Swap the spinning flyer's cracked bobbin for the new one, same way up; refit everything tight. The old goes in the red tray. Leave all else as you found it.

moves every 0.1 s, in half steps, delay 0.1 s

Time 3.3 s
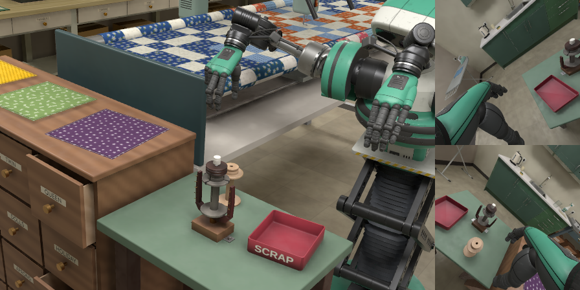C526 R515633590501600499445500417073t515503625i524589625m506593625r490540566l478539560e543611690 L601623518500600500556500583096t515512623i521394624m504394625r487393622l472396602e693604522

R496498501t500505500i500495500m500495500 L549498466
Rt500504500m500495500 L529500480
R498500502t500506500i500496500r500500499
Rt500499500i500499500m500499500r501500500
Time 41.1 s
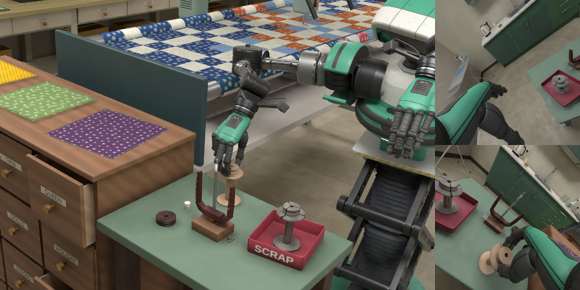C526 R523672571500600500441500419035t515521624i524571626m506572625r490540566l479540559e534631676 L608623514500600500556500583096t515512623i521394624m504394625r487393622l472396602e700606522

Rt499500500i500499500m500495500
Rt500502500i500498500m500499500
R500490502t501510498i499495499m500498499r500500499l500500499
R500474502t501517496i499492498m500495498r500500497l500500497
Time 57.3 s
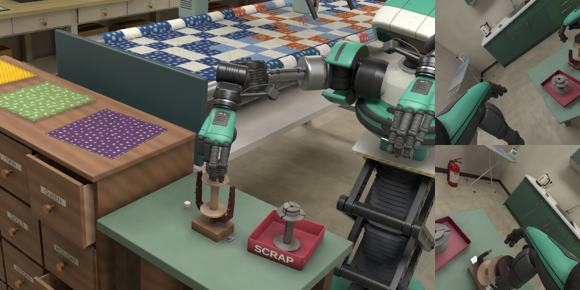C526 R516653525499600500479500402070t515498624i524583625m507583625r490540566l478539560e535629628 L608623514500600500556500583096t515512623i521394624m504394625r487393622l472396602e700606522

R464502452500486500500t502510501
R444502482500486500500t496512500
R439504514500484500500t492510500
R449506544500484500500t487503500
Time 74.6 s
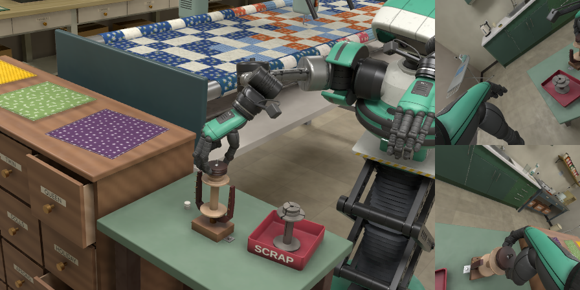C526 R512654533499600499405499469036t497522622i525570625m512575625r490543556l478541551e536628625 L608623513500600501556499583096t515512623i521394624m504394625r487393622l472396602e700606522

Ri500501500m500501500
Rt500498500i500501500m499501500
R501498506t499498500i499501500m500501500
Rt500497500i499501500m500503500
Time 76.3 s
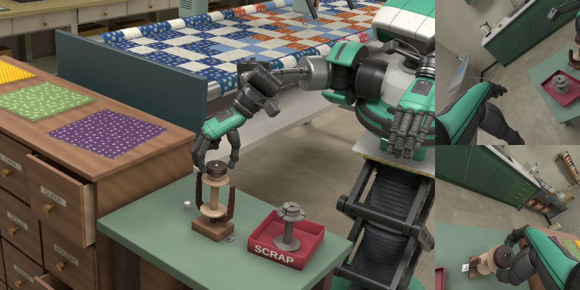C526 R512653534499600500406500465054t515512624i523581625m507581625r490540566l479539559e535627626 L608623513500600500556500583096t515512623i521394624m504394625r487393622l472396602e700606522

R500498502500464500500
R500500502500466500500
R500500500500466500500
R500500500500466500500
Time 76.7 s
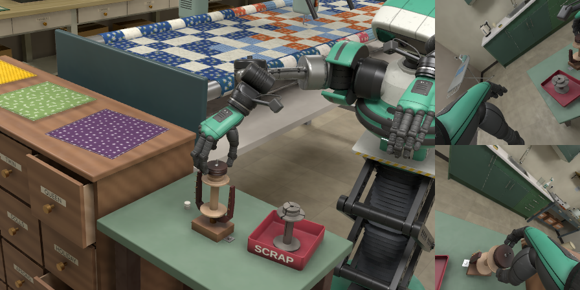C526 R512653534499600500418499443054t515512624i523581625m507581625r490540566l478539560e533628631 L608623514500600500556500583096t515512623i521394624m504394625r487393622l472396602e700606522

R498498502500466498500
R500498502500466498500
R500498500500468500500
R500500500500480500500
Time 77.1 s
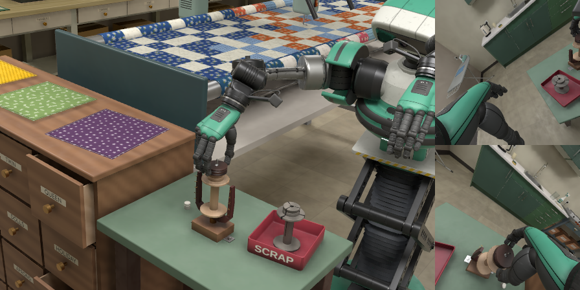C526 R512653534500600500433500426054t515512624i523581625m507581625r490540566l478539560e532629634 L608623514500600500556500583096t515512623i521394624m504394625r487393622l472396602e700606522

hold
hold
hold
Rt500505500i500495500m500495500
hold
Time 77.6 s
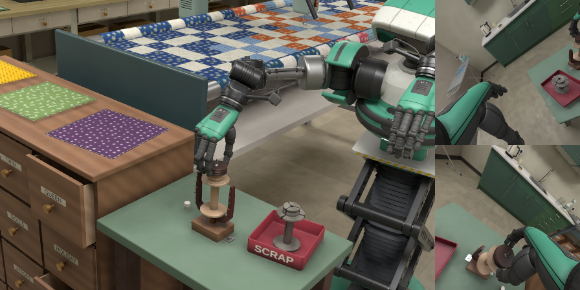C526 R511653534500600500436500423053t515513624i523581625m507580625r490540566l478539560e532630635 L608623514500600500556500583096t515512623i521394624m504394625r487393622l472396602e700606522

Ri500495500
Rt500504500i501500500m500496500
Rt500499500m500496500
Rm500495500
Rt501510498i499494499m499496499l501500499
Rt502528493i498485497m499488496r500500497l501500497
Rt504543485i497478495m499481493
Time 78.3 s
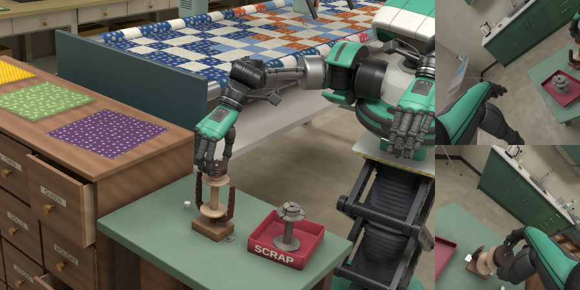C526 R511653534500600500436500424044t515517624i524577625m506575625r490540566l479539559e532630635 L608623513500600500556500583096t515512623i521394624m504394625r487393622l472396602e700606522

Rt504543484i498478495m499479492r500500497
Rt505543484i498477495m500478492r500500497l501500497
Ri498477494
Rt504540486i497479495m500479493r500500497
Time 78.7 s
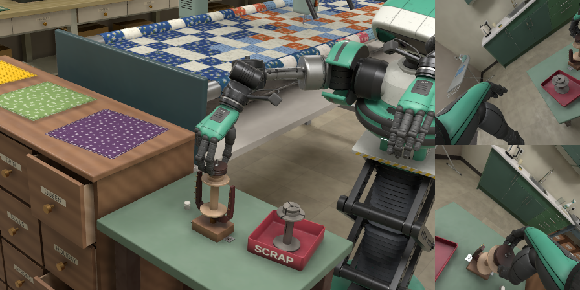C526 R512653534500600500436500423040t515519624i525575625m506574625r490540562l479539556e532630635 L608623514500600500556500583096t515512623i521394624m504394625r487393622l472396602e700606522

Rt502532491i497483497m499483495r500500497l500500498
Ri497484497m499484495l500500498
R500498500500504500500r500501497l500501498
R500500502500514500500
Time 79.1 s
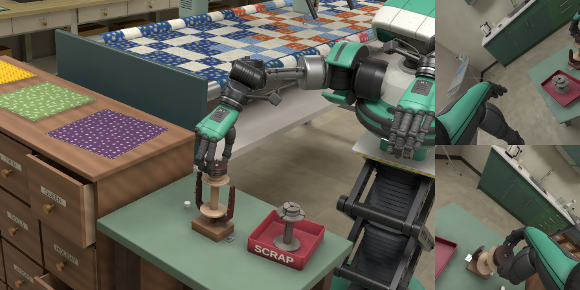C526 R512653534500600500435500424041t515519624i524575626m506574625r490540559l479539553e532629635 L608623513500600500556500583096t515512623i521394624m504394625r487393622l472396602e700606522

R500500502500526500500
R500500502500534502500t504536488i497481495m499482493r499501499l500501499e503488485
R500498502500536502500t507540485i497479494m499479492
R498498502500536500500t511544483i497478494m499476491r499501499
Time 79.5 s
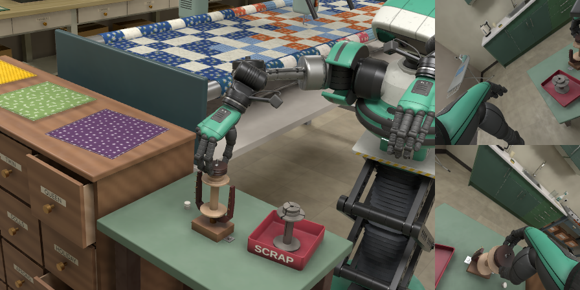C526 R512653534499600500423499436041t509519624i525574625m507575625r490541557l479540552e533628632 L608623513500600500556500583096t515512623i521394624m504394625r487393622l472396602e700606522

R497498505500536500500r500501499l500501499
R499498504500538500500t516544483r500502499
R499498506502538500500t518544483
R497498507502540500500t521544483m496475490
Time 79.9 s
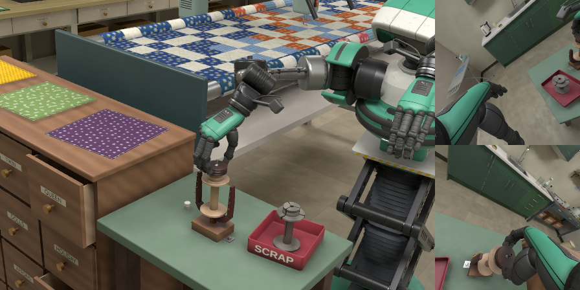C526 R512653533499600499411499455038t502520623i526572625m510576625r490543556l478542551e534627628 L608623513500600500556499583096t515512623i521394624m504394625r487393622l472396602e700606522

R498498509502538500500t525543483m495474490
Rt528543483m495473490
R498496511502516500500t530543482m494472489
hold
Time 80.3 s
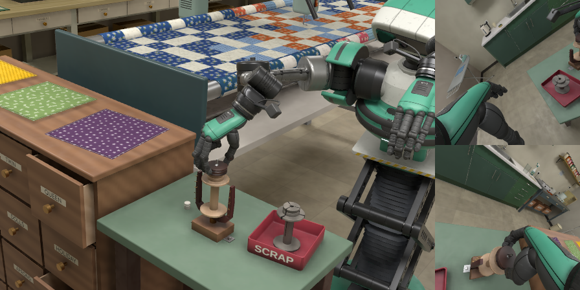C526 R512654533499600500405499470036t500521622i526570625m509575625r490543556l478542551e536627625 L608623513500600500556499583096t515512623i521394624m504394625r487393622l472396602e700606522

Rt527543482i494480494m497476490
Rt524542483m500479491
Rt514521496i496490498m500489497
Rt501500500i501500500m501500500
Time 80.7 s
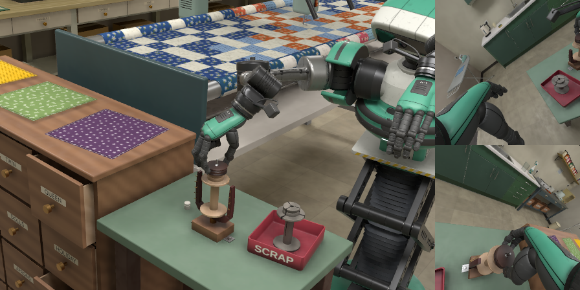C526 R511653534499600500404499471035t503522623i527572625m505573625r490543556l478542551e536627625 L608623513500600500556500583096t515512623i521394624m504394625r487393622l472396602e700606522

Rt500499500i501501500m500501500
Rt501499500i500502500m500502500
Rt501498500i499502500m500502500
Rt501497500i500503500m500503500
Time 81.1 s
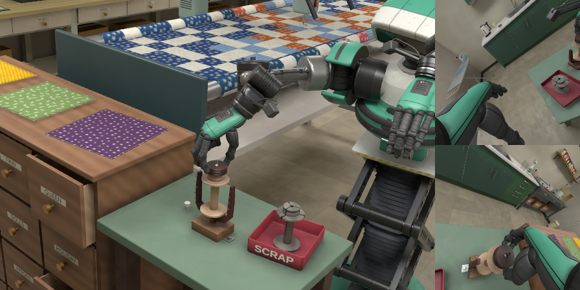C526 R511653534500600500404500473040t502520623i528574625m506576625r490543556l478542551e536627624 L608623514500600500556500583096t515512623i521394624m504394625r487393622l472396602e700606522

Rt506490501i499509500m500508500r500499502l500499501
Rt509491501i497509500m500508500r500498506l501498505
Rt509495501i496505500m500505500r500498504l500499504
Rt507499501i497500500m501500500r500497504l500499503
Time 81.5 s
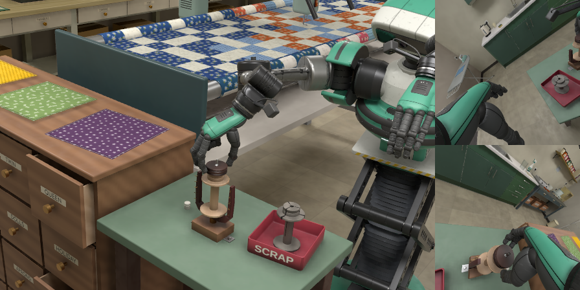C526 R512653534500600500404500473057t509511624i526583625m506583625r490541559l478540554e536627624 L608623514500600500556500583096t515512623i521394624m504394625r487393622l472396602e700606522

Rt504501501m501498500r500498504l501498503
Rl501498503
Rm500499500
Rt501501500r500500502
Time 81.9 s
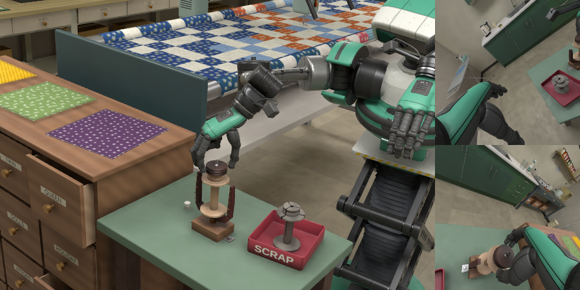C526 R512653534500600500404500473055t514512625i524582625m507582625r490539564l479538558e536627624 L608623514500600500556500583096t515512623i521394624m504394625r487393622l472396602e700606522

Rr500501501l500501501
R500500500500496500500r500501501
R500500500500482500500r500501501l500501501
R500500500500470500500l500500501
R498498502500464500500
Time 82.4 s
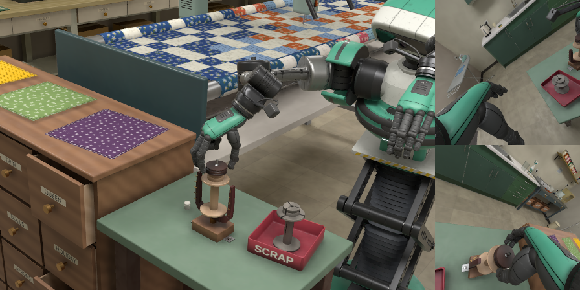C526 R512653534500600500406500466054t515512625i524582625m506582625r490540565l478539559e535627626 L608623513500600500556500583096t515512623i521394624m504394625r487393622l472396602e700606522

R500498502500462500500
R500500502500460500500e490500530
R500500500500460500500
R500498500500462498500
